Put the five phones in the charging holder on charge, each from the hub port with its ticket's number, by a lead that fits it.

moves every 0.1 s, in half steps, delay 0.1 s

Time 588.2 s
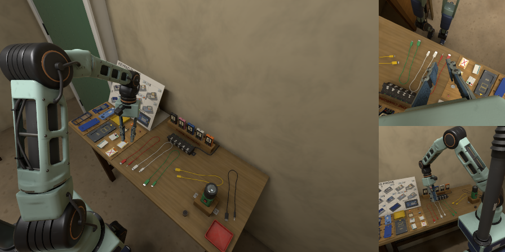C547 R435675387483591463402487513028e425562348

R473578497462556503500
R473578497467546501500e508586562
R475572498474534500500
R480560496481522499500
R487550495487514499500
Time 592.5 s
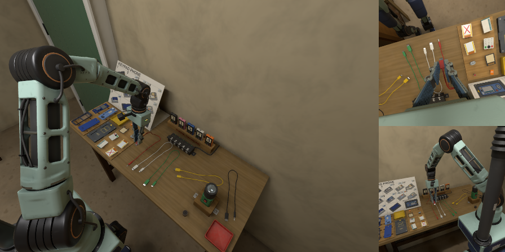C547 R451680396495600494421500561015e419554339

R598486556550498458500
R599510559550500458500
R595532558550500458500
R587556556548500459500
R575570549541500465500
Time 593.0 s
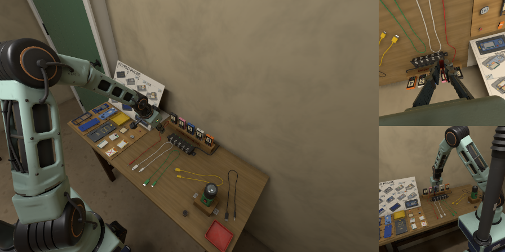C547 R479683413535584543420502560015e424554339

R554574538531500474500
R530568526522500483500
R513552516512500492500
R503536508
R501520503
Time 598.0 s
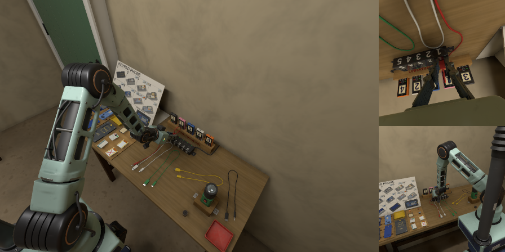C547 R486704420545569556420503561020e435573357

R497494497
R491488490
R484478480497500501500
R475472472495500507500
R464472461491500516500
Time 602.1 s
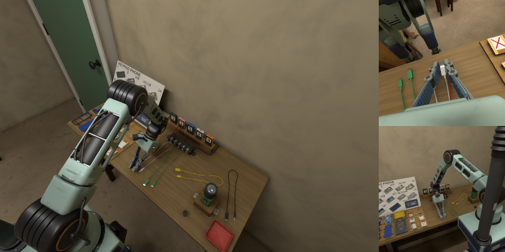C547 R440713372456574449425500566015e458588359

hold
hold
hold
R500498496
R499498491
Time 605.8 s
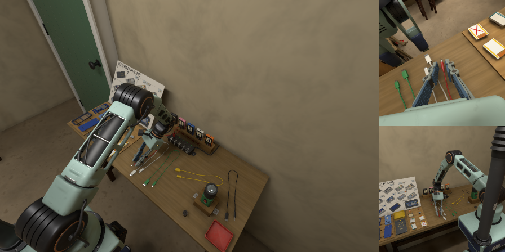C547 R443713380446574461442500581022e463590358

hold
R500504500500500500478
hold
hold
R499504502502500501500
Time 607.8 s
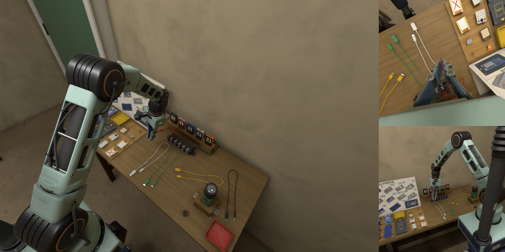C547 R464683410494599513431486571008e447557339

R564458579544492451500
R571464580543494449500
R573470579541496448500
R577478576538496451500
R580488568533496453500
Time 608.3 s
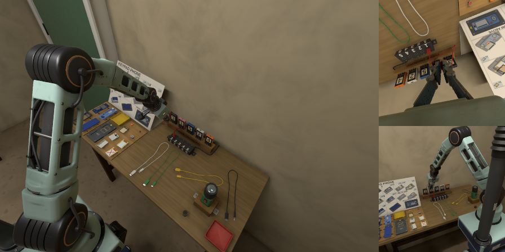C547 R482675429530583547422493563008e432555340

R574502551527498462500
R563514531518500473500
R545518511509500484500
R529518499
R512512497
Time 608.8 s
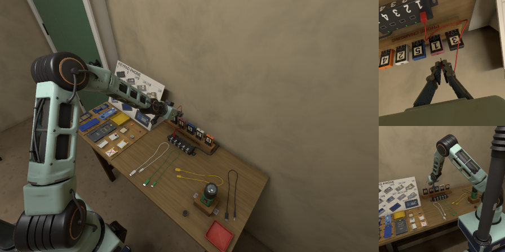C547 R496677437545567558421500561008e425566351

R503506497
hold
R500502500
hold
hold
hold
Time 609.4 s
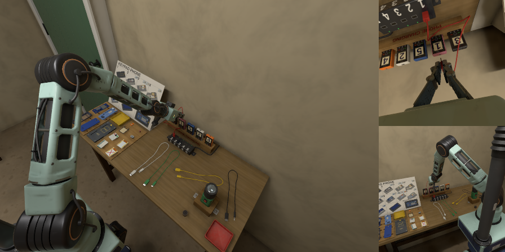C547 R497678437545568558421501561008e425566352

R500504500
R502510501
R501512503
R499512502
R500510500
R500510500
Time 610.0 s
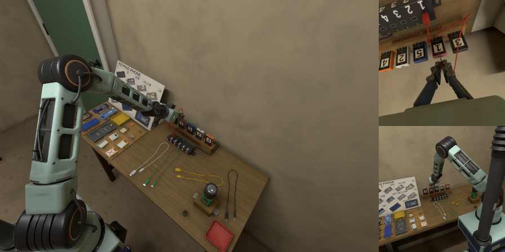C547 R497681437545568558421501561008e425568353

R500510500
R500508500
R500506500
R500506500500500500500
hold
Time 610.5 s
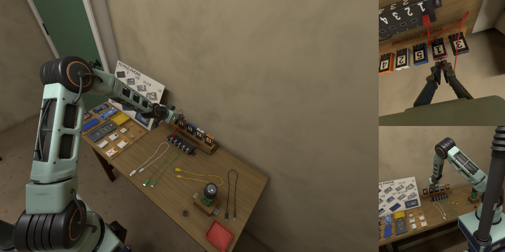C547 R497682437546567559421501561008e425569354

hold
R498510499
R498516499
R499520497
R497520497
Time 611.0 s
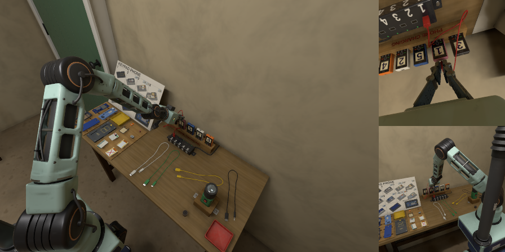C547 R497684437546567559421500561008e425570355

R497524497
R495528496
R497522497
R497520497
R500512500
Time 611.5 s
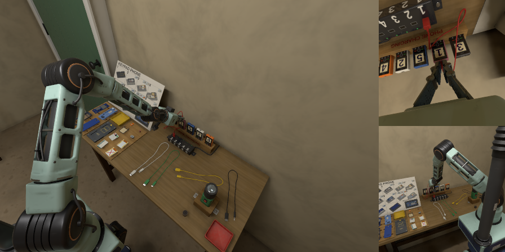C547 R497685437546565560421500561008e424572356

R502504501
R500502500
R500502500
hold
hold
R500502500499500502510
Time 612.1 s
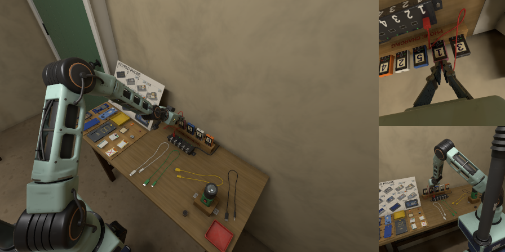C547 R497685437546567559421501561008e425571355

R500502500500500500504
R500500500500500500500
hold
R497498497
R493500491
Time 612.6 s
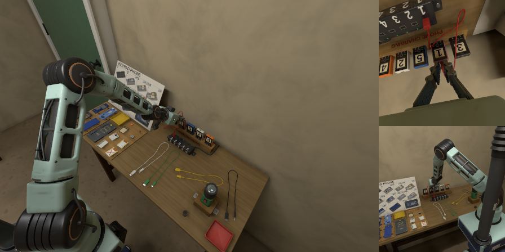C547 R497685437545567559421500561012e425570355

R483500478
R471498462
R455496446
R444496431
R439498422497500501503
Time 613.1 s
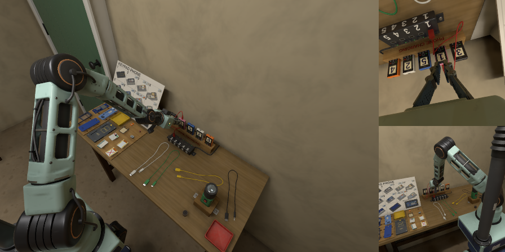C547 R489684426545567559421500561012e417565350

R437496417493502501500
R432496415482502507505
R430500418464502513500
R433508422447504523503
R433516426434508533500
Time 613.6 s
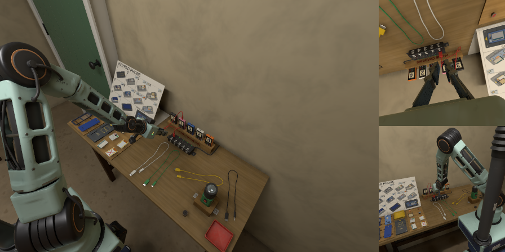C547 R469684402539583539421508561020e409554336

R436522430429510539500
R440526431431510545503
R440532431433510550506
R442538432440508555500
R443546435444508561500
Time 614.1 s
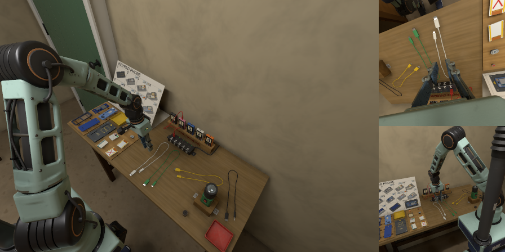C547 R454691384506598484422515561026e424559345

R448552437448508563500
R460556451459504556500
R472556464471502544500
R481546477482502527503
R490532487492500514503
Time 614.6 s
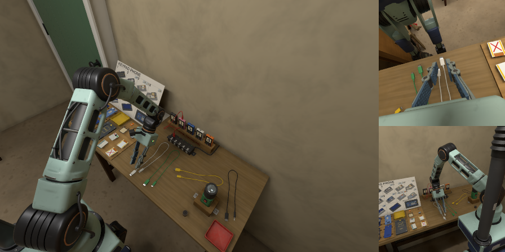C547 R443705370462577448421502561026e443583361

R498518495
hold
hold
R500500500
hold
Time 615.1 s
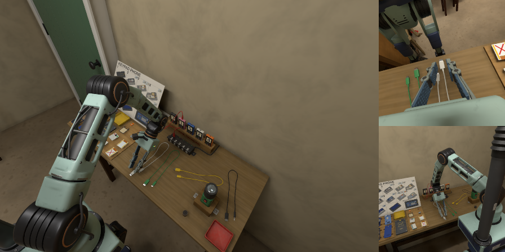C547 R442708369459574447421500561029e444585362

hold
R500504500
R501510498
R500518496500502500500
R500522496
R500518496
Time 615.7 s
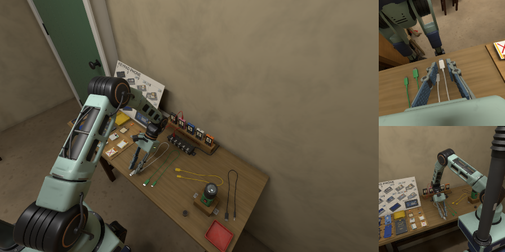C547 R442712368459574447421500562029e444587363

R501512498
hold
R500506500
R500506500500500500471
hold
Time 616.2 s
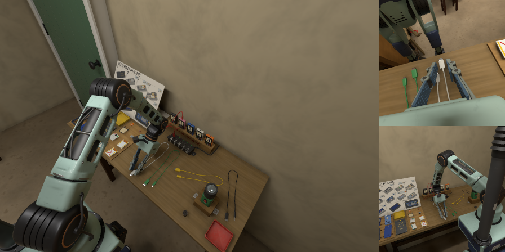C547 R443713368459574447421501562025e445588363

hold
hold
hold
hold
hold
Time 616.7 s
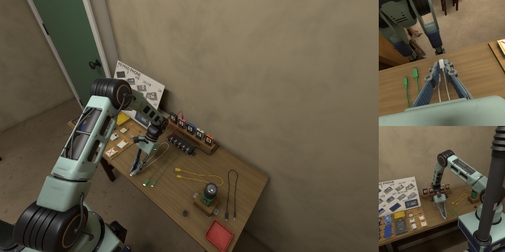C547 R443713368459574447421501562015e445588363

hold
R497496503
R498484504503500499500
R510466502507500494500
R526454506513500490500e485444474
R548450520525500482500
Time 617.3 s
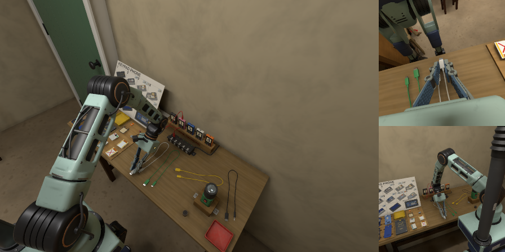C547 R444708368461577450421500562015e443580360

R567450532533500473500
R573456542543500466500
R573464548549498460500
R571470554550498458500
R568476559551500456500
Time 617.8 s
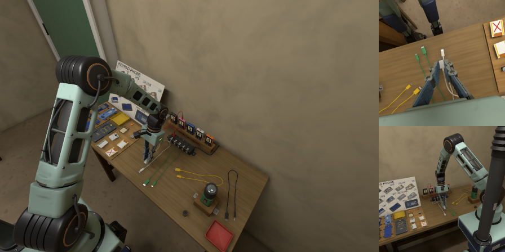C547 R464695381491599489421499561015e437558343

R566482565551500456500
R562486570552500459500
R558492574552500459500
R556500574551500456500
R552508576548500459500
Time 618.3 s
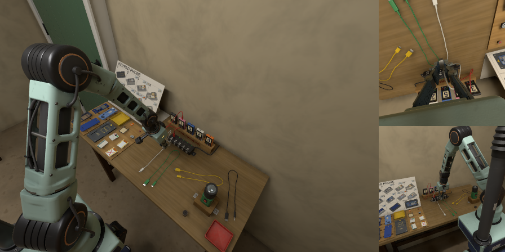C547 R479692398525591532420500561015e436554338

R549514575543500464500
R542524561533500473500
R531530546523500481500
R520528524512500492500
R513522510
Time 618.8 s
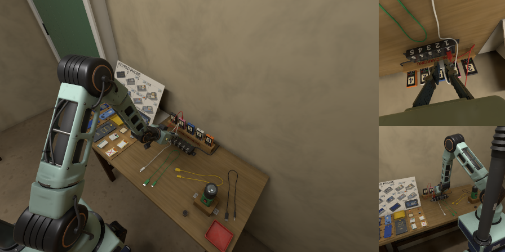C547 R490697414546568557421502561015e442567350

hold
R503506499500500500500
hold
R500502500
hold
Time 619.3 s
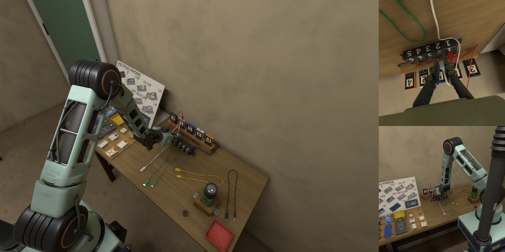C547 R491699415546567558421502561015e444568351

hold
hold
R499504502
R499508502
R499510502
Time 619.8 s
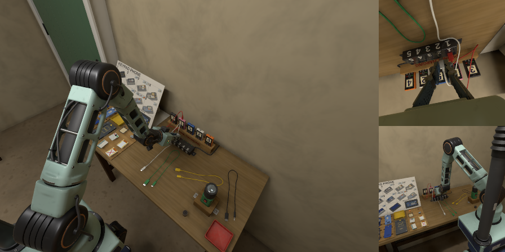C547 R491700415546567558421502561015e444569352

R499508502
R500510500
R500512500
R498512499
R498514499
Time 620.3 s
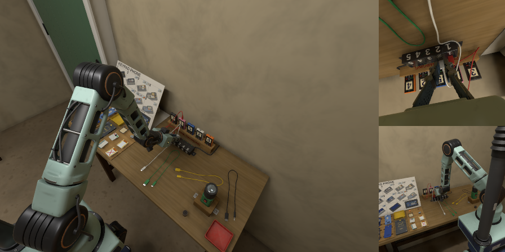C547 R491702415546567558421502561015e444571353

R499520497
R497524497499500502500
R495528496
R495532496
R495528496
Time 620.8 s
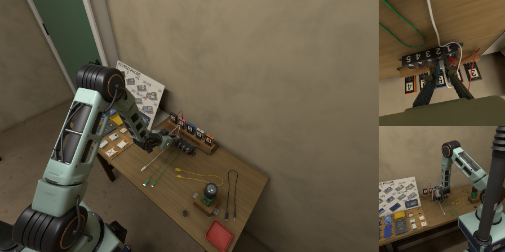C547 R491704415547564560421501561015e445574355

hold
R498512499
R500502500
R500500500
hold
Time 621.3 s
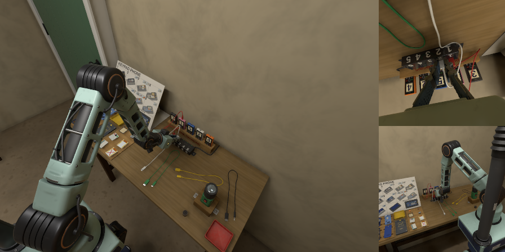C547 R491704415546567559421501561015e445573354

hold
R500502500500500500510
R500502500500500500505
hold
hold
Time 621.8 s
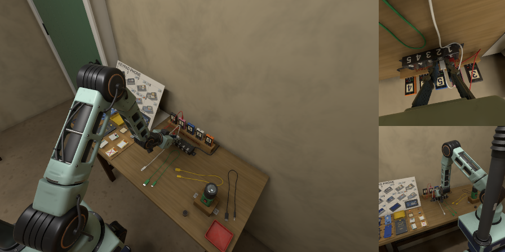C547 R491705415546567559421501561020e445573354

R498496499
R495492496
R489486489
R484480482499500502500
R477474473494500508500
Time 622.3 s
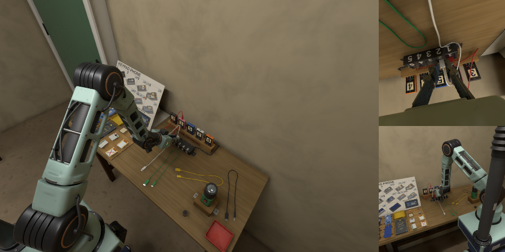C547 R489701413546567558421501561020e443570352

R469474461488500519500
R461476453483498530500
R459482452474496541500
R457488452465496548500
R457492452459494550500
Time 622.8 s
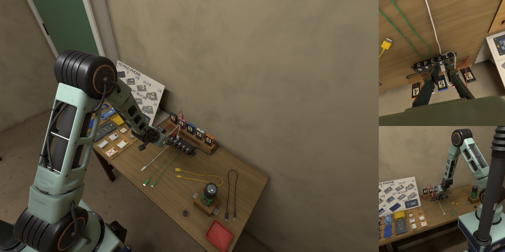C547 R479696401521588543421489561020e449555335

R457496453457492549500
R459498454454492548500
R456504455451492544503
R453508456448492541500
R454512455443492537500
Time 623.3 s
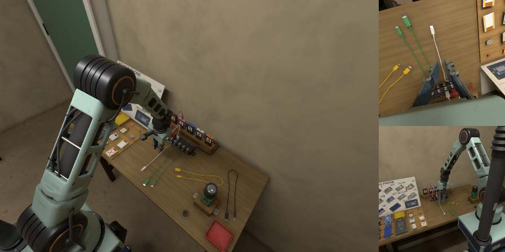C547 R467696388480598500423484562023e460560335

R455518457442494534500
R456526460444496529500
R460532461449498522500
R466536468458500517500
R477538477472500510500
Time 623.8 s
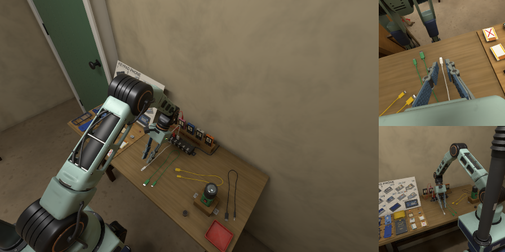C547 R456703377459579454424497565023e464583353

R487534486484500506500
R492522492
R497512497
hold
R500502500
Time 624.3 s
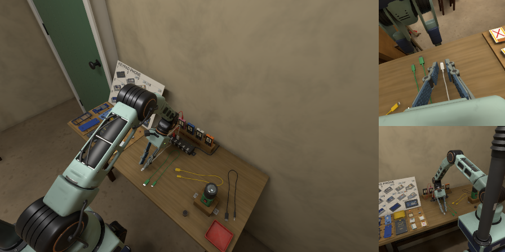C547 R454708375456574449424500565023e465590356

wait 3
R500502500
R501506498500502500500
R502510496500504500500
R502514494500506500500
R500518496
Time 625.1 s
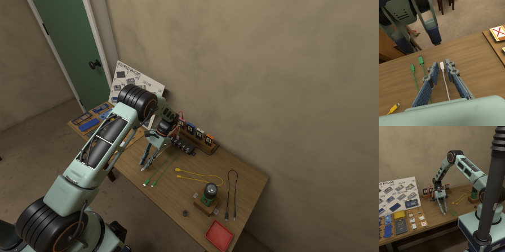C547 R454710374456574450425500566023e466591356

R501518498
R500512500
R500508500
hold
R500504500500500500477
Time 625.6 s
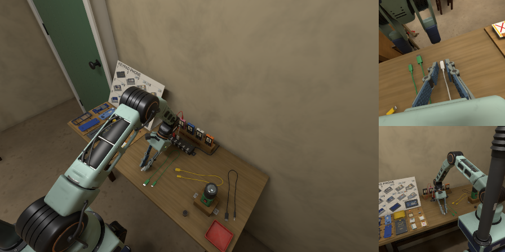C547 R454713374455574450426500567023e466592357

hold
hold
hold
hold
hold
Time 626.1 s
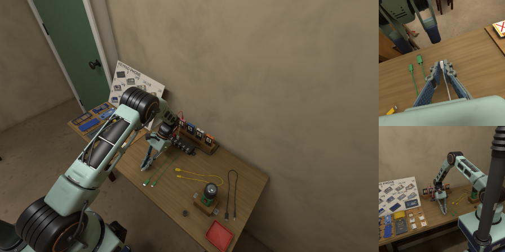C547 R454713374455574450426500567011e466593357

hold
hold
R498492499
R501478503501500498500
R515458511507500494500
